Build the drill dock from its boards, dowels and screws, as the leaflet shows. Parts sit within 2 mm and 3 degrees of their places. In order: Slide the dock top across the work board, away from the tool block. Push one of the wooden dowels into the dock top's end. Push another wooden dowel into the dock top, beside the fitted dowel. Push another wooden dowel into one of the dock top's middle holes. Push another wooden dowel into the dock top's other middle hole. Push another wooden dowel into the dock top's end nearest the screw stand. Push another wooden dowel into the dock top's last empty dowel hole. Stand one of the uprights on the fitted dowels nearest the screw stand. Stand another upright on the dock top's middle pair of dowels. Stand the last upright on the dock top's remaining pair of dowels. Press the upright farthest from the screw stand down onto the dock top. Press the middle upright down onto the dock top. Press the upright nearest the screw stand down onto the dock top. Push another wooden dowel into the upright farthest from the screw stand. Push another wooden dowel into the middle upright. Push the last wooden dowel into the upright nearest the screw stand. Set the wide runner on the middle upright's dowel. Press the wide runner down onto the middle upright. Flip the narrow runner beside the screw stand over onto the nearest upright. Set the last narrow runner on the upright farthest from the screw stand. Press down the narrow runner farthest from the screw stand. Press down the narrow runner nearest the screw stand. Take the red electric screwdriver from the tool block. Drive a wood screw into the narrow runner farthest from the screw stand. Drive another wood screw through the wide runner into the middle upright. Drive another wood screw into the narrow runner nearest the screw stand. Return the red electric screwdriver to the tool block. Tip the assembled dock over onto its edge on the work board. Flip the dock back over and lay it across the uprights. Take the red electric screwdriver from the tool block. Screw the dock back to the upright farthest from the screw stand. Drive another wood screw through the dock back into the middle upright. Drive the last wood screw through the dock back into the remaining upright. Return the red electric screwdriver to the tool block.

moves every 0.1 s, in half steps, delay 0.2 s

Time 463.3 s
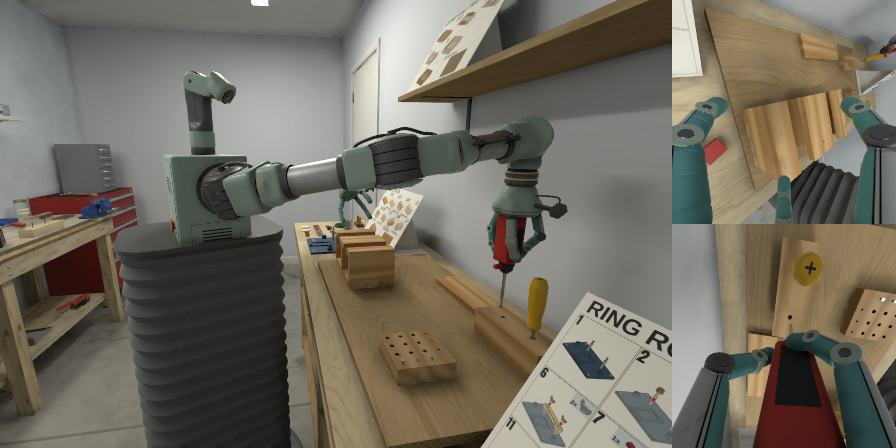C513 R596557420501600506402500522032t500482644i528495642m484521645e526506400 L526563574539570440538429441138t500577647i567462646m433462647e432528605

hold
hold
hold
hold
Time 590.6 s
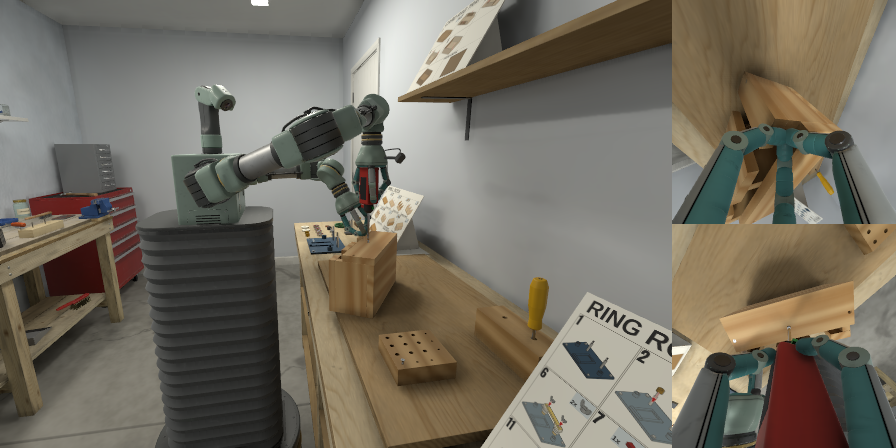C513 R527535487501600501408501462033t500483643i528508643m477514645e490493429 L524570518547585476578473557000t500508641i506499639m496499641e484521601

Lt500506503i506496505m495497504
hold
R500522500 Lt500503502
Lt500483490i483508487m520511484
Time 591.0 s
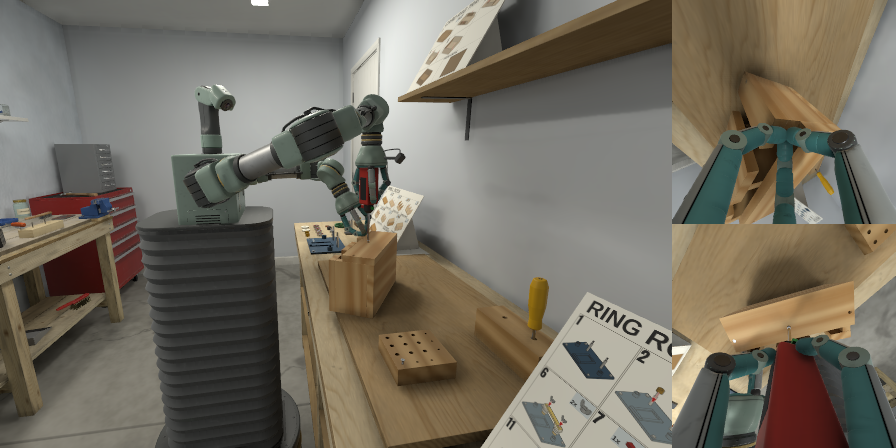C513 R526535487501600501408501462033t500483643i528507643m477514645e490494429 L524570518547585476578473557001t500511642i508499641m494498642e484521601

Lt500467476i468517466m536520460
R498522500 Lt500466470i464519454m537521450
Lt500473477i469517465m532519461
R498522498 Lt500478483i474514474m527517471
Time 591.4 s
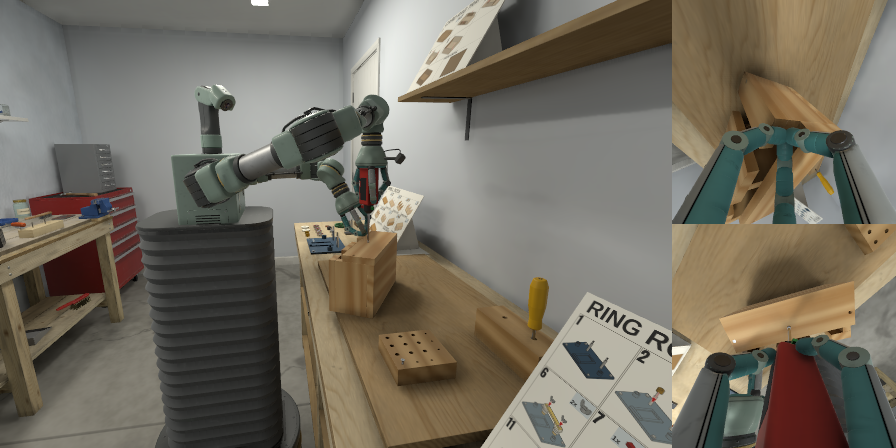C513 R527536487501600501408501462032t500483643i528507643m477514645e491494429 L524570518547585476578473557000t500508641i506500640m496498641e484521601

Lt500484488i479510482m521513479
R498524498 Lt500489493i485507489m515510487
Lt500495496i492503495m508506493
Lt500501500i499499500m502503499
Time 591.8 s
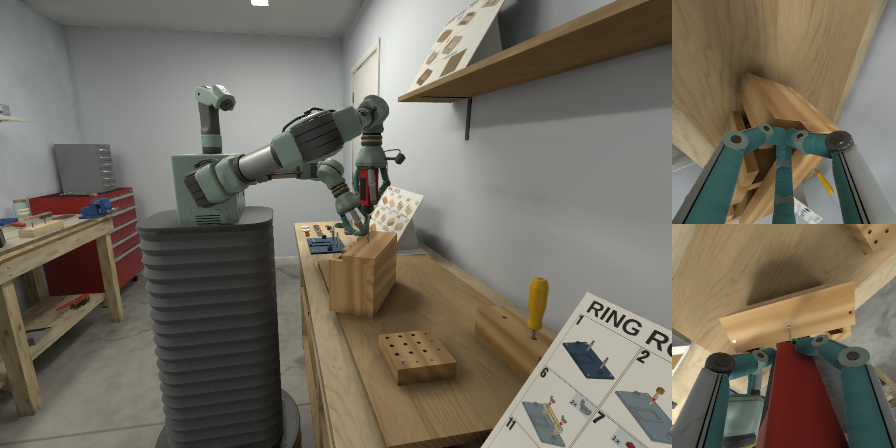C513 R526536487501600501408501462032t500483643i528507643m477514645e491494428 L524570518547585476578473557000t500507641i506500640m496498641e484521601

R500524500 Lt500506503i506495505m494498504
hold
Lm496498502
R498524498 Lt500483490i483508487m520512483
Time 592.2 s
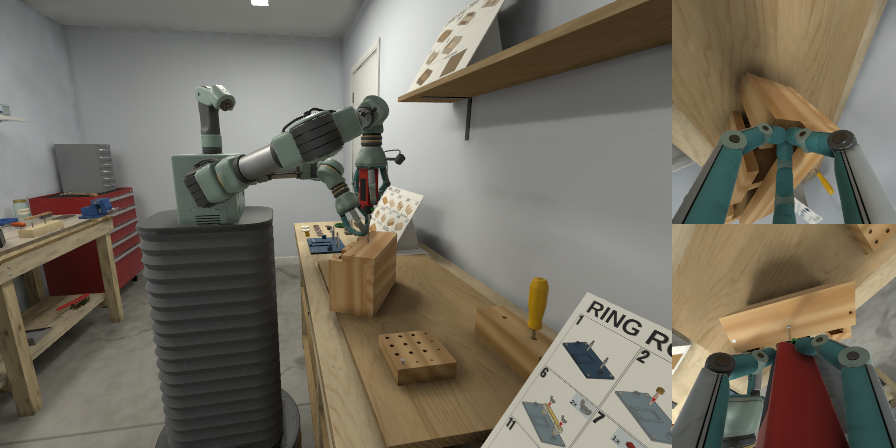C513 R526536487501600501408501461032t500483643i528507643m477514645e491494428 L524570518547585476578473557001t500511642i508499641m494498643e484521601

R498524498 Lt500468476i467517466m537521460
Lt500466470i464520454m538521450
R498524498 Lt500473478i469517466m533518462
Lt500478483i474514474m528515471
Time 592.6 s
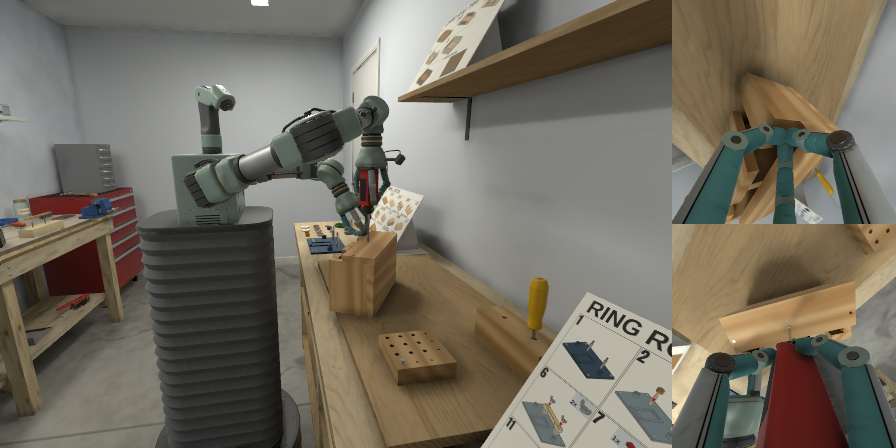C513 R526536487501600501408501461032t500483643i528507643m477514645e491494428 L524570518547585476578473557000t500508641i506499640m495499641e484521601

R500526498 Lt500483488i480511482m523512479
Lt500489492i486508488m516509486
Lt500495496i493505494m510505493
Lt500501500i499501500m502501499
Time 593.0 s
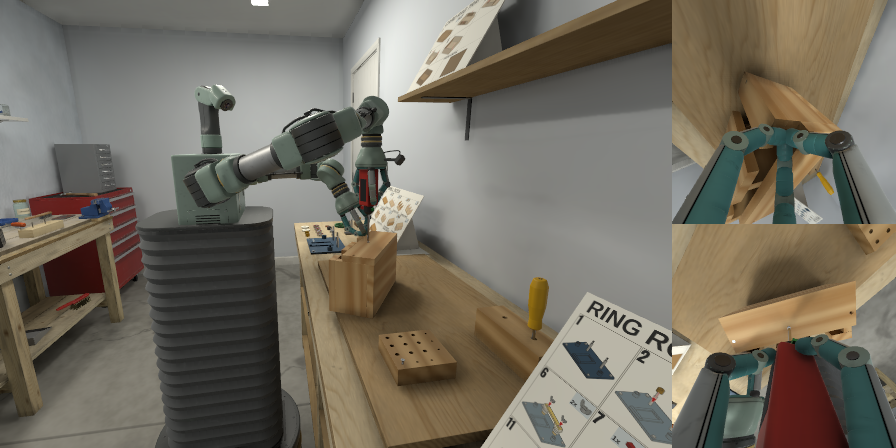C513 R526536487501600501408501461032t500483643i528507643m477514645e491494428 L524570518547585476578473557000t500508641i506499640m496499641e484521601

R498526498 Lt500506503i507496505m495497504
hold
R498526498 Li505497503
Lt500483491i483509488m520511484
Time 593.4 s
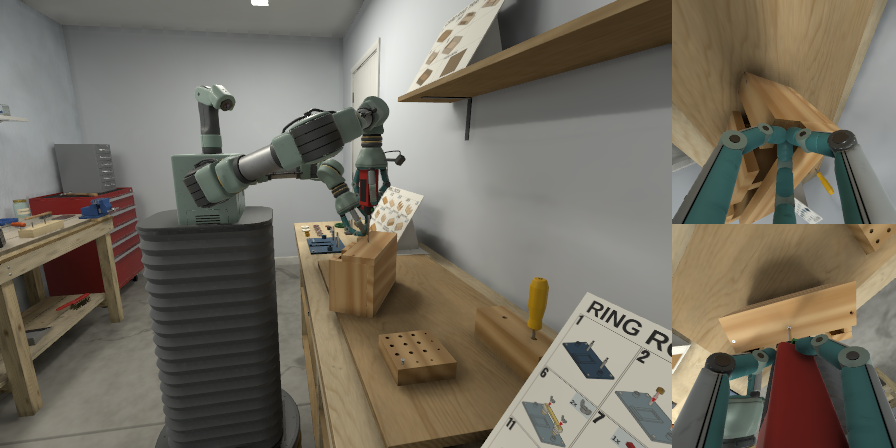C513 R527537487501600501408501461032t500483643i528507643m477514645e491495428 L524570518547585476578473557001t500511642i508499641m494498643e484521601

R500526498 Lt500467476i468517466m536520460
R500528498 Lt500465470i464520454m537521450
Lt500472477i469517465m532519461
Lt500478482i474514474m527517471
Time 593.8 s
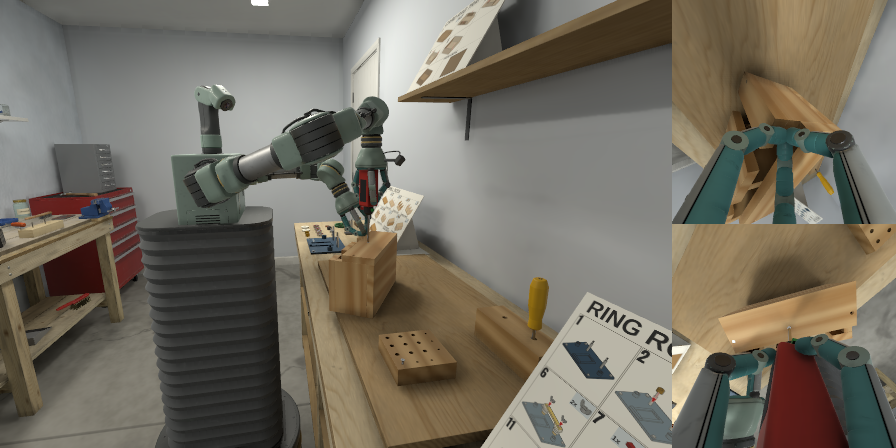C513 R526537487501600501408501461032t500483643i528506643m478515645e491495428 L524570518547585476578473557000t500508641i506500640m496498641e484521601

R500528496 Lt500483487i479510481m521514479
Lt500489492i485507488m515511486
Lt500494496i492503495m508507493
Lt500500499i499499501m502503499
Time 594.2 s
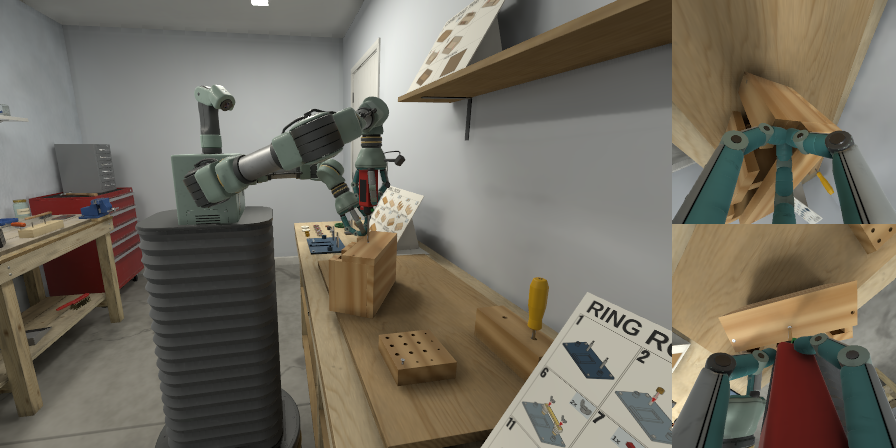C513 R526537487501600501408501461032t500484643i528505642m478516645e491495428 L524570518547585476578473557000t500508641i506500640m496498641e484521601

Lt500506503i506495505m494498504
hold
Lt500503502m496499502
Lt500483490i483508487m520512483
Lt500467476i468517466m537520460
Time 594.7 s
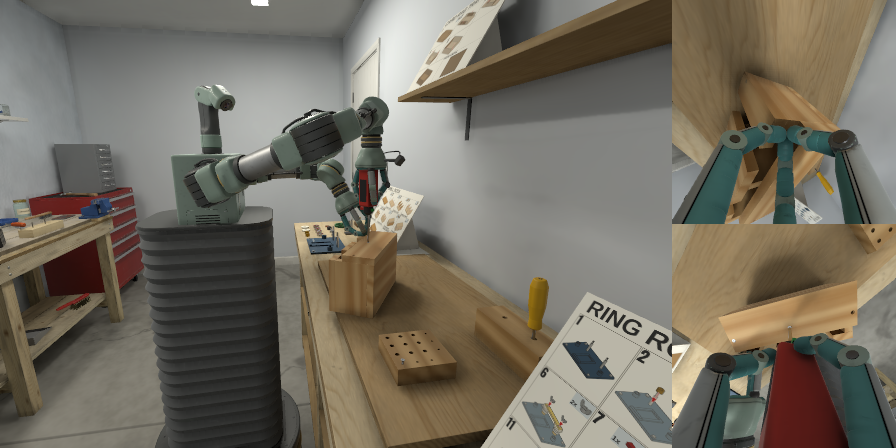C513 R526537487501600501408501461032t500484643i528505642m478516645e491495428 L524570518547585476578473557005t500514644i508499642m492497644e484521601

Lt500466470i464519454m538521450
Lt500472477i469517466m533518462
Lt500478483i475514475m528515471
Lt500483488i480511482m523512479
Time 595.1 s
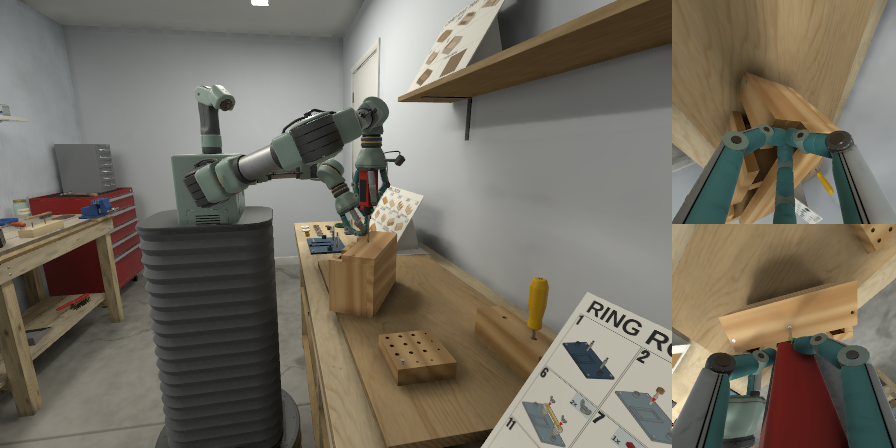C513 R526537487501600501408501461032t500484643i528505642m478516645e491495428 L524570518547585476578473557000t500508641i505499639m496499641e484521601

Lt500489492i486508489m517508486
Lt500495496i493505495m510504493
Lt500500499i500501500m503501498
Lt500506503i507496505m495496504
hold
Lt500503502m497497503
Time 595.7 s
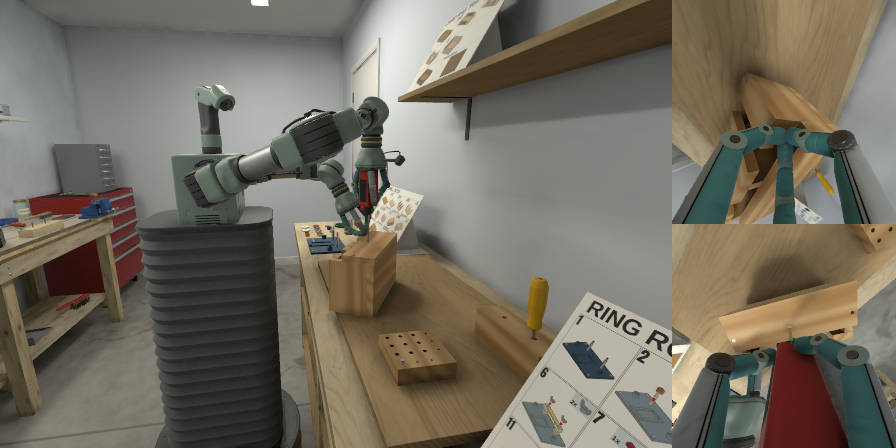C513 R526537487501600501408501461032t500484643i528505642m478516645e491495428 L524570518547585476578473557000t500510642i507499641m494498642e484521601

Lt500483490i483509487m521511484
Lt500467476i468518466m537521460
Lt500466470i464520454m537521449
Lt500473478i469517465m532519461
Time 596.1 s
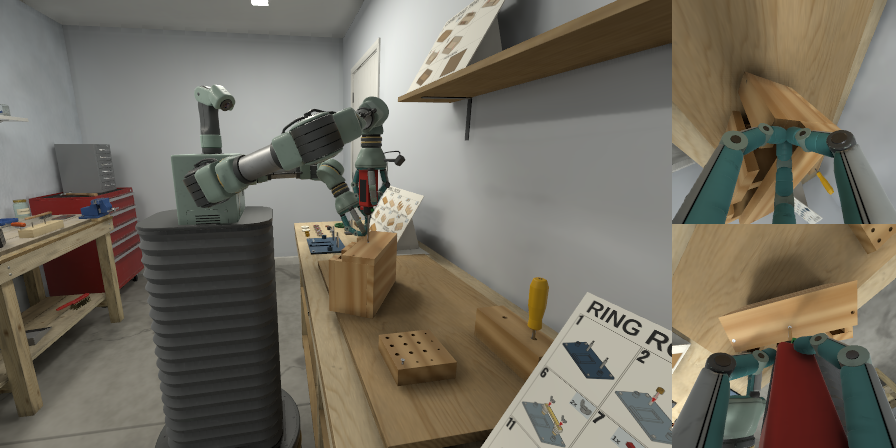C513 R526537487501600501408501461032t500484643i528505642m478516645e491495428 L524570518547585476578473557000t500509641i506500640m496498642e484521601

Lt500478483i473514474m526517471
Lt500484488i478510482m521514479
Lt500489492i484507488m514511486
Lt500495497i491503495m508507493
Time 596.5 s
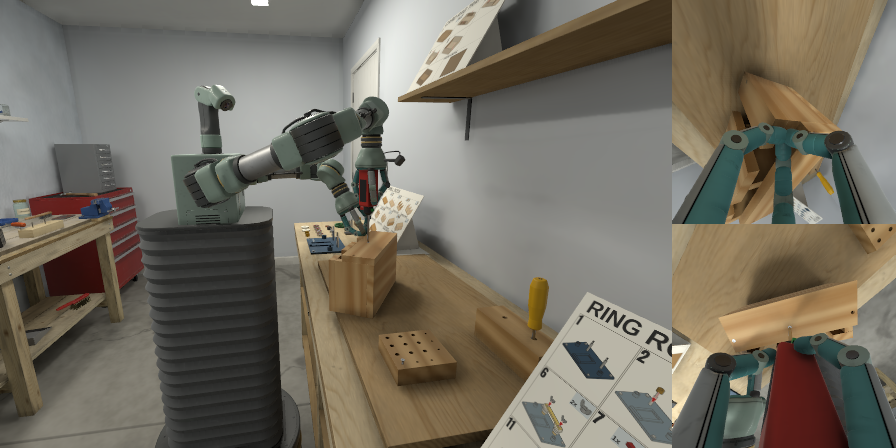C513 R526537487501600501408501461032t500484643i528505642m478516645e491495428 L524570518547585476578473557000t500507641i507500640m497497641e484521601

Lt500501500i498498501m501503499
Lt500506503i506494505m494498504
Li505494504
hold
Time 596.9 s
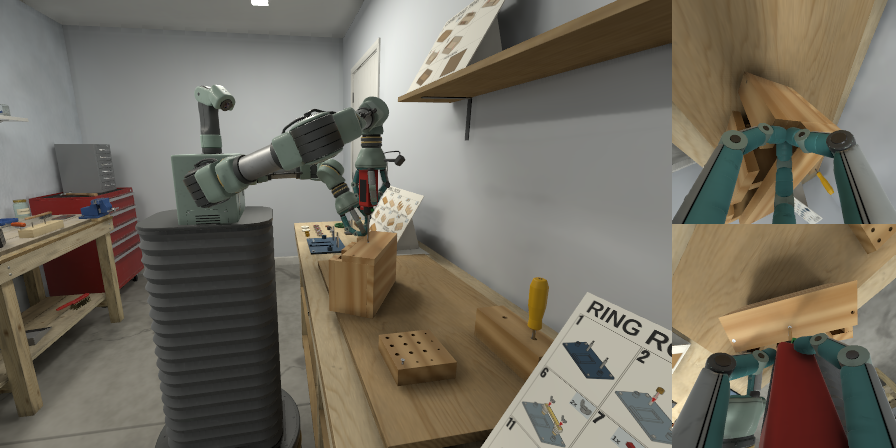C513 R526537487501600501408501461032t500484643i528505642m478516645e491495428 L524570518547585476578473557000t500510642i507499641m495498642e484521601

Lt500485491i485507489m519511485
Lt500469478i469516469m535520462
Lt500465470i464520454m538521449
Lt500473478i469517466m533519461
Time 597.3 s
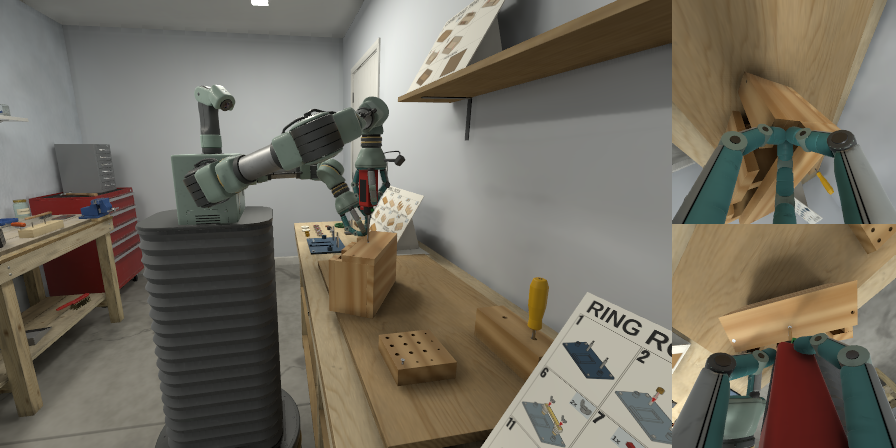C513 R526537487501600501408501461032t500484643i528505642m478516645e491495428 L524570518547585476578473557000t500509641i506499640m495499642e484521601

Lt500479483i474515474m528516470
Lt500484488i480512482m523513478
Lt500490493i486509489m517509486
Lt500495496i493505494m510505492
Lt500501500i500501500m503501498
Lt500506503i507496505m496497504
hold
Lt500500501i501500501m501500500
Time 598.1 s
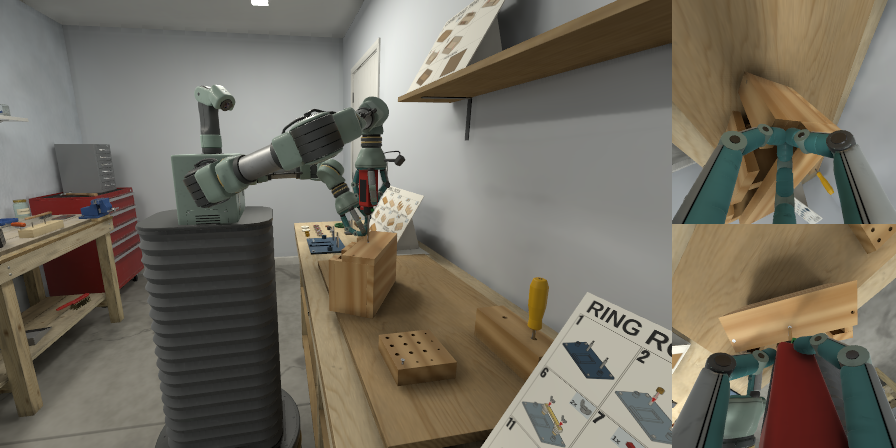C513 R526537487501600501408501461032t500484643i528505642m478516645e491495428 L524570518547585476578473557000t500509641i507498640m494498642e484521601

Lt500480488i480511483m524513479
Lt500466474i466519462m537521456
Lt500467470i464519455m536521450
Lt500473478i469517466m532519462
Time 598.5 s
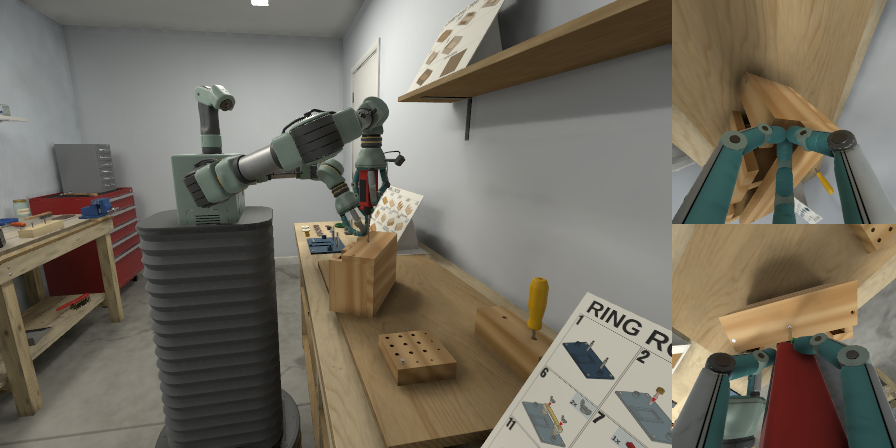C513 R526537487501600501408501461032t500484643i528505642m478516645e491495428 L524570518547585476578473557000t500509642i507499641m495498642e484521601

Lt500479483i474514474m527516471
Lt500484488i479511482m522513479
Lt500489492i485507488m516510486
Lt500495496i492503495m509506493
Lt500501500i499499501m502502499
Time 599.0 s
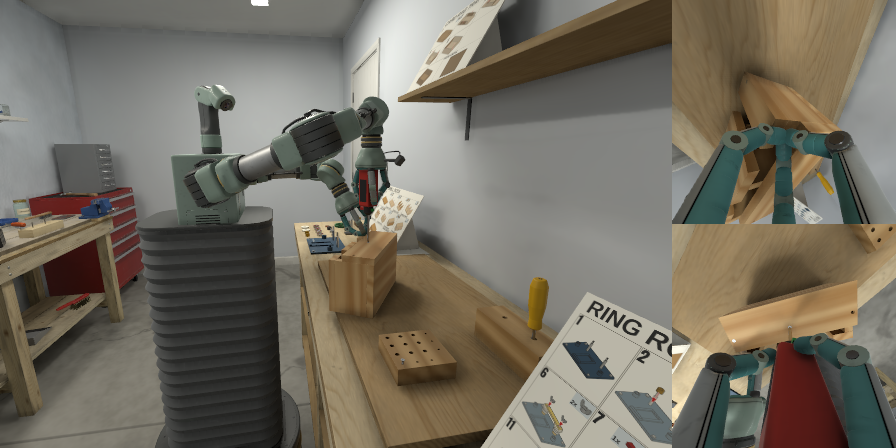C513 R526537487501600501408501461032t500484643i528505642m478516645e491495428 L524570518547585476578473557000t500508641i506500640m496498641e484521601

Lt500506503i506495505m494498504
hold
Lm497498502
Lt500485491i485507489m519510485
Lt500469478i469516469m535520463
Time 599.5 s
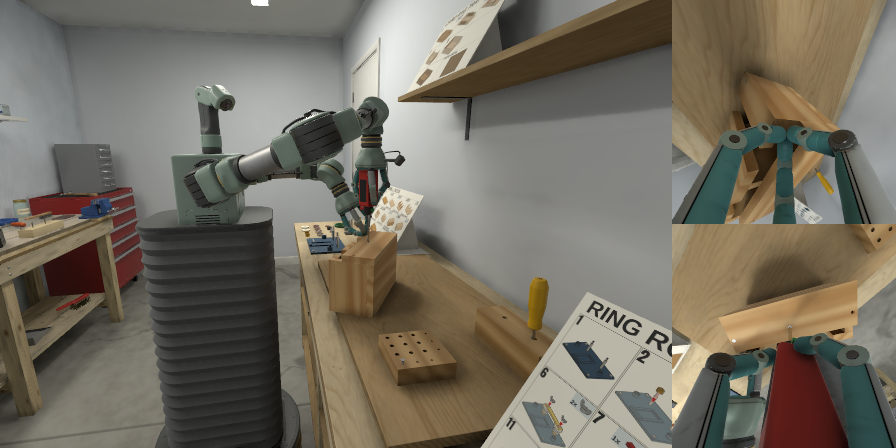C513 R526537487501600501408501461032t500484643i528505642m478516645e491495428 L524570518547585476578473557005t500513643i508498642m492497644e484521601

Lt500465470i464520454m537521450
Lt500472477i468517464m533519460
Lt500478482i473515473m528517470
Lt500483487i478511481m523513478
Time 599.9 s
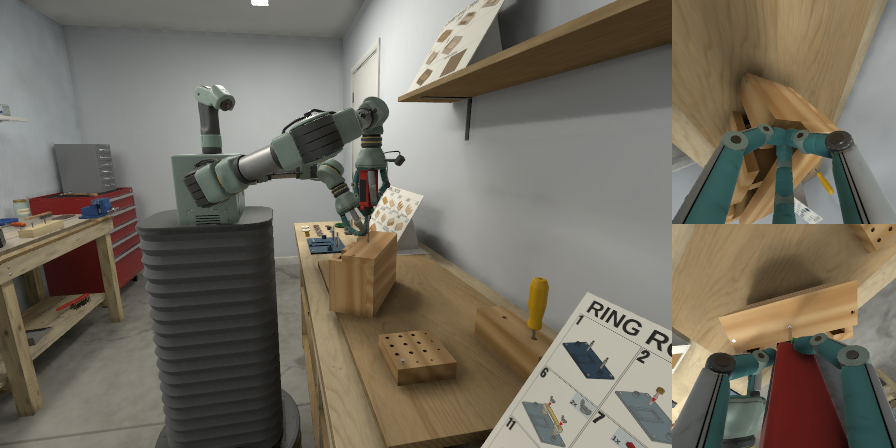C513 R526537487501600501408501461032t500484643i528505642m478516645e491495428 L524570518547585476578473557000t500507641i506499640m496498641e484521601

Lt500489492i485508488m517510486
Lt500495496i491505494m510506492
Lt500500499i498501499m503502498
Lt500506502i506496504m495498503
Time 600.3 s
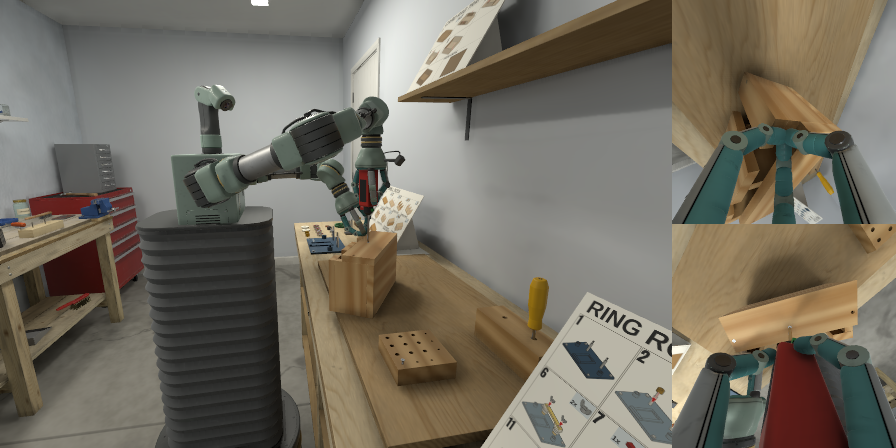C513 R526537487501600501408501461032t500484643i528505642m478516645e491495428 L524570518547585476578473557000t500508641i506499640m496498641e484521601

Lt500505503m495497504
hold
Lt500485492i485508489m518510486
R500520498 Lt500469478i469517469m535520462
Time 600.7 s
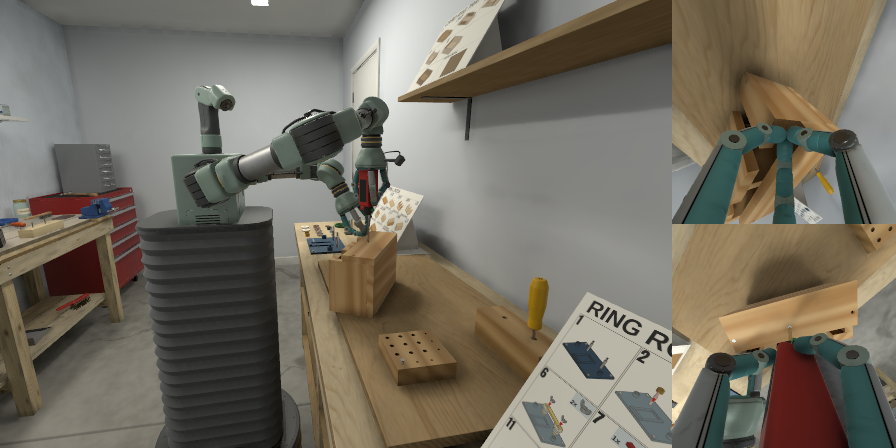C513 R526537487501600501408501461032t500484643i528505642m478516645e491495428 L524570518547585476578473557004t500513643i508498642m492496644e484521601

R498498500498500500500 Lt500465470i464520455m538521449
R496476496 Lt500471476i468517464m533519459
R498454478 Lt500477481i472514472m528517468
R500436452500500498500 Lt500482486i477511480m523514477
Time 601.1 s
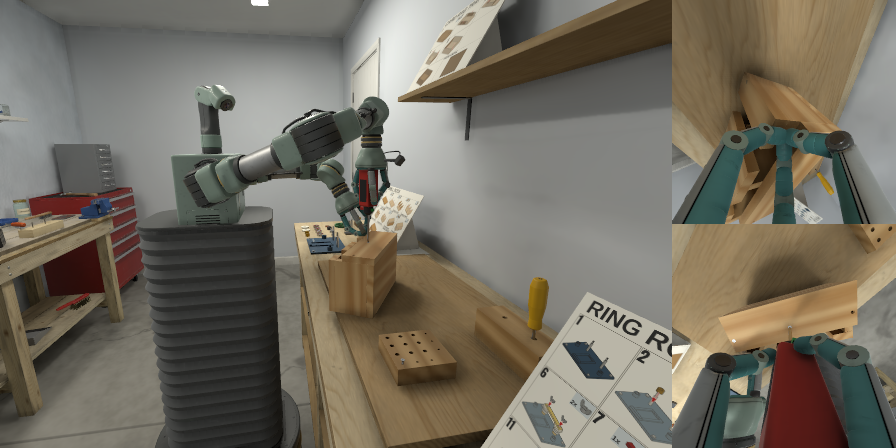C513 R526537487500600501408501461032t500484643i528505642m478516645e491495429 L524570518547585476578473557000t500507641i506500639m497498641e484521601

R502436416 Lt500488491i483508487m517511484
R504448390500500500500 Lt500493495i489504493m511507491
R509462372 Lt500499499i496500499m504503497
R512472365 Lt500504502i504496504m497499502
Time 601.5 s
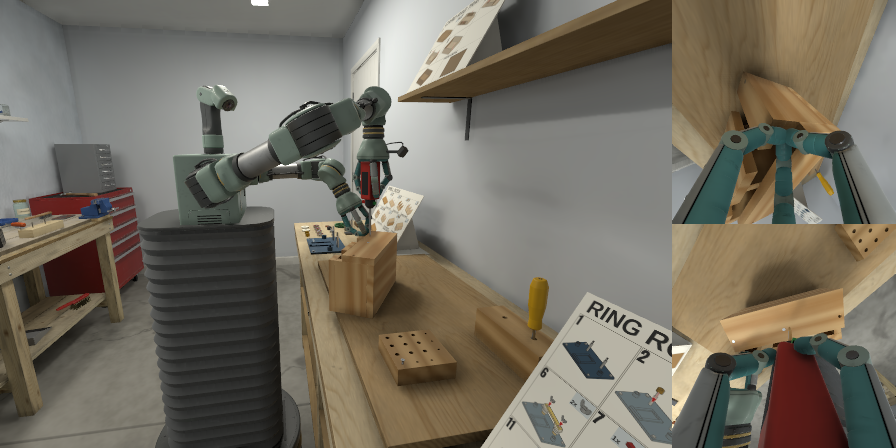C513 R527530481501600501408501461032t500484643i528505643m478515645e487490425 L525570518547585476578474557000t500508641i506500640m496498641e484521601

R512478359 Lt500505503i506495505m495498504
R513484353 Lm496498503
R511488350 Lt500489494i489505493m514508490
R511494350 Lt500472480i472515473m532518467
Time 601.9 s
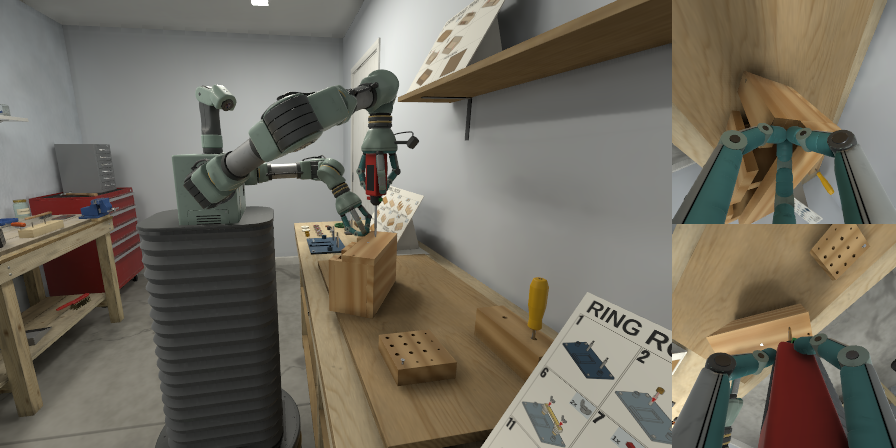C513 R529525460500600501408501461032t500484643i528505643m478515645e478488415 L525570518547585476578473557003t500512643i508498642m493497644e484521601

R511498354500500500500 Lt500465469i463520453m538522448
R512506359 Lt500471476i467517462m534519458
R510518366 Lt500477482i472514472m529517468
R509534376 Lt500482487i477511480m524514477
